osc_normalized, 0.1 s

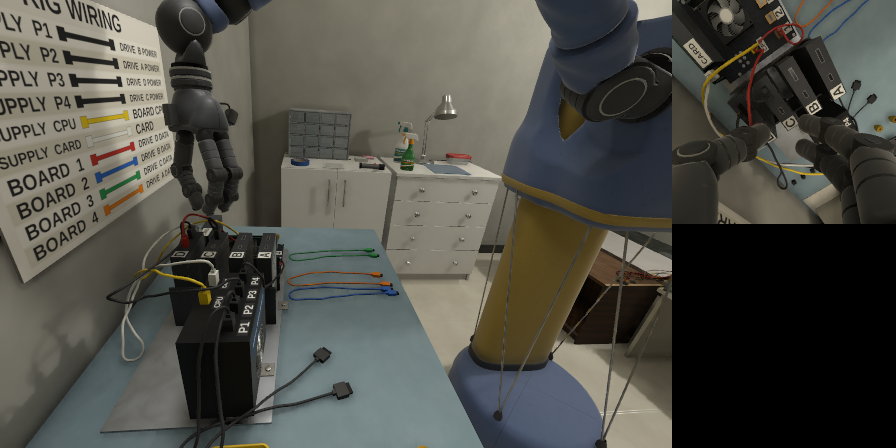R 279 -1080 1042, 15 7 -99, 57 81 14, 28, tips 0 -26 176, 15 25 178, -15 24 178. Base. Camera 787 -902 1231, -91 9 -41, 7 100 7

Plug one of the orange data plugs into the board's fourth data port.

[-0.002, 0.028, 0.017, -0.004, 0.006, 0.048, 0.62, 0.000, 0.000, 0.000, 0.000, 0.000, 0.000, 0.000, 0.000, 0.000, 0.000, 0.000, 0.000]
